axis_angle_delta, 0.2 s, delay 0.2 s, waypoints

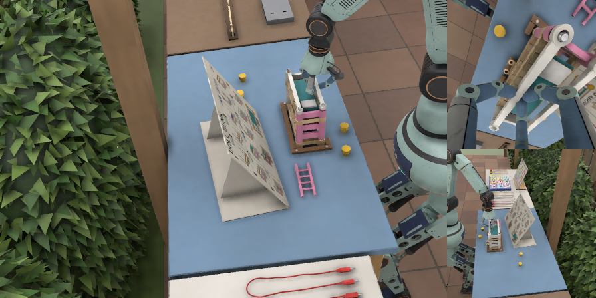R 274 -156 152, 4 -8 -100, 100 0 4, 10, tips 0 -18 132, 8 6 131, -10 6 131. Base. Camera 548 1048 1164, 1 -70 -71, -99 8 -10

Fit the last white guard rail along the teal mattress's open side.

position: 0.0 0.0 -0.3; rotation: 0.99 0.16 0.00 0.7; gripper: 0.0; thumb: 0.0 0.6 -0.3; index: -0.1 -0.7 -0.3; middle: 0.0 -0.4 -0.1
base: 0.0 0.0 0.0
